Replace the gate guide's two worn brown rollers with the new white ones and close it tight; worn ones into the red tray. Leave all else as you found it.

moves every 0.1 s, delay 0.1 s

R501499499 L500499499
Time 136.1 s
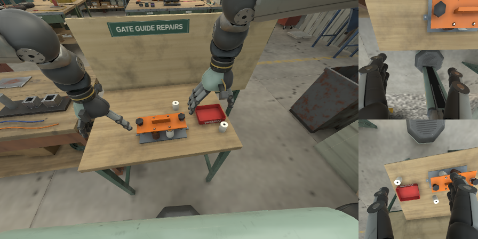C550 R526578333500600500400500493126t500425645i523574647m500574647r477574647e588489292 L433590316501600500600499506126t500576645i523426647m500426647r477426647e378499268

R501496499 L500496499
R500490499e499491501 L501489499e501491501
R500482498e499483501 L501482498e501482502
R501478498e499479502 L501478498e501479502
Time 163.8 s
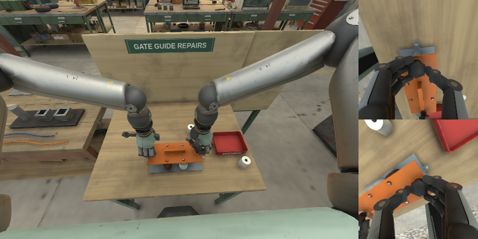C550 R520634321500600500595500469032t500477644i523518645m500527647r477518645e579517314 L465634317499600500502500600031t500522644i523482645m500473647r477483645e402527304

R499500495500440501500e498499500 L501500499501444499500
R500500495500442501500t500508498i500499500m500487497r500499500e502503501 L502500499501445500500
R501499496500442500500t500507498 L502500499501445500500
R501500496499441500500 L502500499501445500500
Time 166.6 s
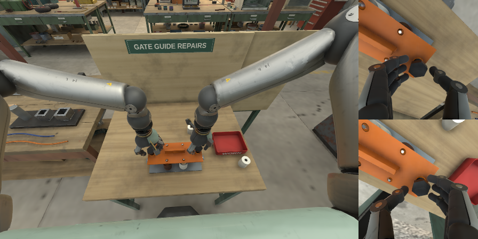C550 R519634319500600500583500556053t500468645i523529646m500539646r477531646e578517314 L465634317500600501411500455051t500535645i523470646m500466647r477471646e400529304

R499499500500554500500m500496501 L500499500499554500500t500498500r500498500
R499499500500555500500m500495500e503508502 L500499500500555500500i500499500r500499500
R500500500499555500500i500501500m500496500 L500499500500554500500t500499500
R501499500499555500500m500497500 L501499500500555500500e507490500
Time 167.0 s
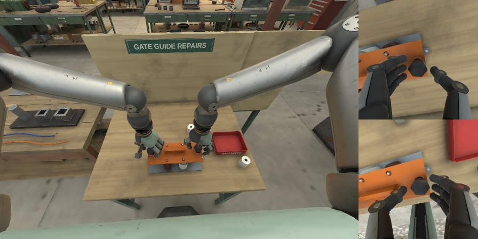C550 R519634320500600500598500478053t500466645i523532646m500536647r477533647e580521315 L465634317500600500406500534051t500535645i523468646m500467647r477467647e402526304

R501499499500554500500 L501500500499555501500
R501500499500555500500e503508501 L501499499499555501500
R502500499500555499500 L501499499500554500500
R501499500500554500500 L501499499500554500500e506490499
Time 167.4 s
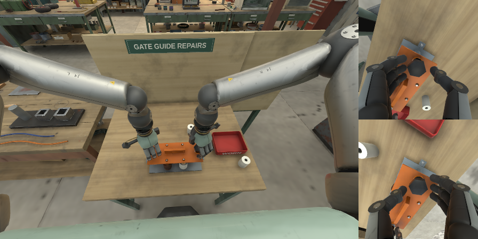C550 R519634320499600500550500413050t500466645i523533646m500534647r477533647e583525316 L465634317499600500461500592050t500535645i523468646m500467647r477467647e405522304

R500499499500554500500 L501499499499554500500
R501499499500555500500e503508501 L501499499499554500500
R501499499500553500500 L501499499500553500500
R500499498499554500500 L500500498500555500500
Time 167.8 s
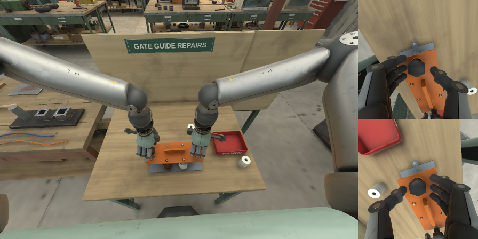C550 R520634320500600500470500405050t500466645i523533646m500533647r477533647e585528316 L466634317500600500541500591050t500535645i523468646m500467647r477467647e407517304

R501500498499554500500e503508500 L501500498499555500500e501501501
R501500498500555500500 L500499498499555500500
R500499498500554500500 L500499498500554500500
R500499498500554500500e501507501 L500499498500554500500e499501500
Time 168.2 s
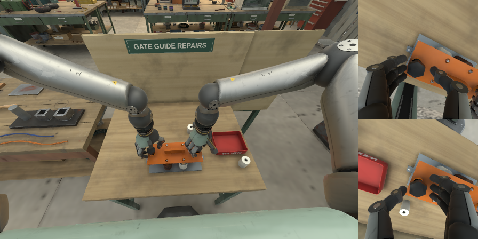C550 R520634320500600500406500467050t500466645i523533646m500533647r477533647e587533316 L466634317500600500598500521050t500535645i523468646m500467647r477467647e409515303

R500500498500554500500e497495500 L500499498500554500500
R500499498500551500500e497494500 L499500498500551500500
R499499498500541500500 L500499498500540500500e504497500
R500499498500527500500 L500499498500526501500e499506502
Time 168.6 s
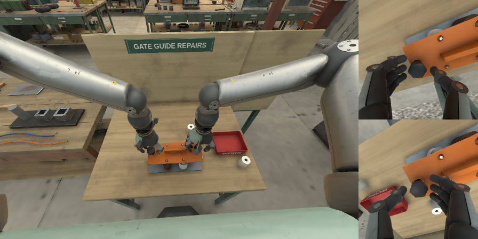C550 R520634320500600500406500535050t500466645i523533646m500533647r477533647e586532316 L466634317500600500588500453050t500535645i523468646m500467647r477467647e409514303

R500499499500513500500 L500499498500513501500
L500500499500504500500
hold
hold
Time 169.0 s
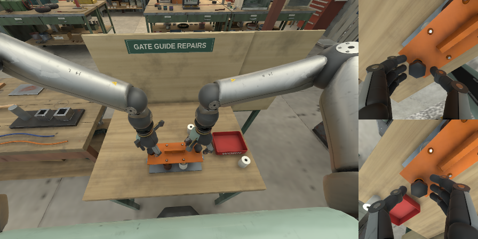C550 R520634320500600500418500558050t500466645i523533646m500533647r477533647e586533316 L466634316500600500574501433050t500535645i523468646m500467647r477467647e409516304

hold
R500499499500504500500t500503500i500497500m500496500r500496500 Lt500497500i500503501m500504500r500503500
R500499499500507500500t500506500i500493500m500493500r500493500 L500499499t500493500i500506501m500507500r500507500
R500500499500505500500t500510500i500490500m500490500r500490500 L500499499500499500500t500490500i500510500m500510500r500510500
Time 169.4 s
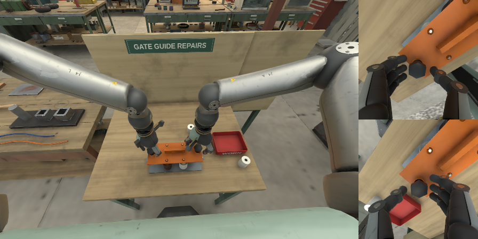C550 R520634320500600500421500561047t500467645i523532646m500532647r477531647e587533316 L466634316500600500574500433047t500534645i523469647m500469647r477469647e409516304

R500501499500502500500t500511500i500489500m500489500r500489500 L500499499500498500500t500488500i500511500m500511500r500511500
Rt500501500i500501500m500499500r500499500 L500499499500498500500t500499500i500501500m500501500r500500499
Rt500501499i500502499m500499498r500501499 L500499498500497500500t500499499i500499500m500501499r500498500
Rt500504498i500500499m500497498r500500499 L500500498500491500500t500496498i500500499m500504498r500499499
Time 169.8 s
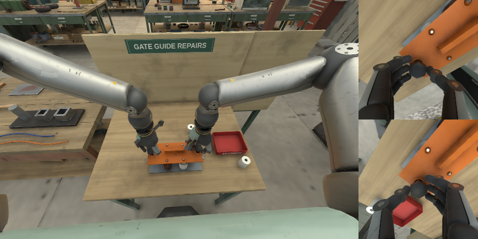C550 R520634320500600500423500563035t500474645i523524647m500526647r477523647e587533316 L466634317500600500576500435035t500526645i523477647m500474648r477477646e409516303

Rt500507498i500497499m500495499r500498499 L500500499500482500500t500493497i500503498m500505498r500502499
R500499498500498500500m500495499 L500499500500465500500r500503499
R500499499500495500500t500508498i500496499m500492498r500496499 L501499500501449500500t500492498i500505499m500508498r500505499
R500499499500490500500m500491498r500496499 L500499500501443500500m500509498r500504500e494508501
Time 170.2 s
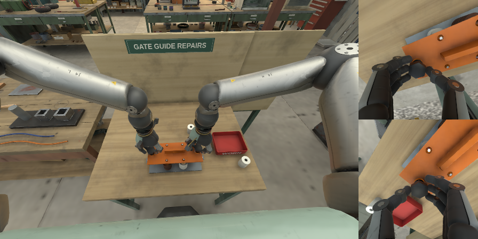C550 R520635320500600500420500560033t500477644i523522645m500527646r477521646e587533316 L466634317499600500598501481032t500524643i523479645m500473647r477478645e407519304

R500499499500482500500i500497500 L500499500501441499500
R500499499500467500500i500498500r500498500e497493500 L500499500501442500500m500511498r500502500
R500499500500453500500m500490498r500498500 L500499500500441500500t500493498i500501500r500502500
R499499500500447500500t500508498i500499500 L500499499501442500500i500501500
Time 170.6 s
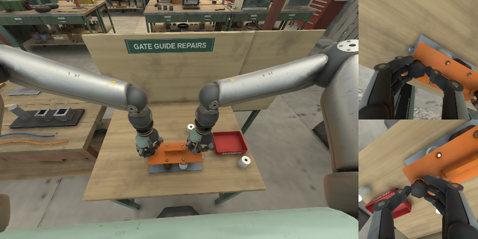C550 R521634320500600500401500517032t500476644i523519645m500526646r477519645e586531316 L465634317500600500576501564032t500523644i523482645m500473647r477481645e404523304

R499499500501445500500i500499500e496492500 L500499499501442500500m500512497e496509501
R499499500501444501500 L500499499501441499500i500501500
R498499500500445501500e495490499 L500499499501441499500r500501500
R497499500500446500500 L500499499501441500500e495508500
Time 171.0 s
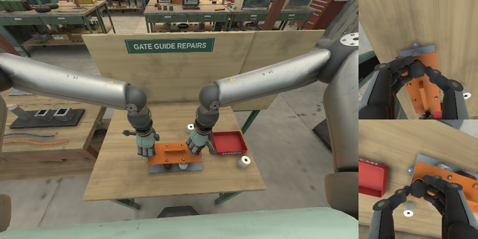C550 R521634320500600500415500448032t500476644i523519645m500525646r477518645e585528316 L465634317500600500510500599032t500523644i523483645m500473647r477482645e402527304

R497499500500445500500m500493499 L501499499501440500500
R496499499500445501500 L501499499501442500500
R496499499500444501500 L501499499501441499500e497508500
R496499498500445501500 L501499499502441500500
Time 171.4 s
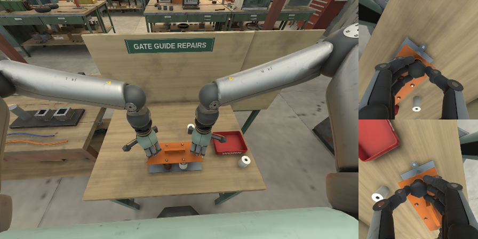C550 R521634321500600500481500402032t500475644i523518645m500525647r477518645e583524315 L464634317500600499429500570032t500523644i523483645m500473647r477483645e399531304

R495499497500445501500e491491500 L501499499502441500500e500504501
R495500497500446501500m500492498e491490500 L501499500501442499500e503496499
R496500496500444500500 L501499500501440500500
R497499496500444500500t500510497i500499500m500491498r500499500 L501499500501441500500e501505501
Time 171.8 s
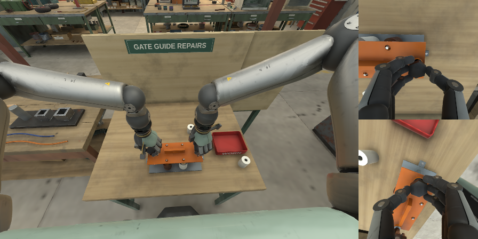C550 R520634321500600500559500419032t500476644i523518645m500526647r477518645e580520315 L464634316500600499401500489032t500523644i523483645m500474646r477483645e399531304

R497499496500444501500 L501499500501441500500e503500501
R498500495500445501500m500490498 L500499500502441500500e502495500
R498499495500446500500 L500499500502444500500
R499499495500445500500t500508498i500499500m500488497r500499500e498501501 L500499500501456500500e501503501
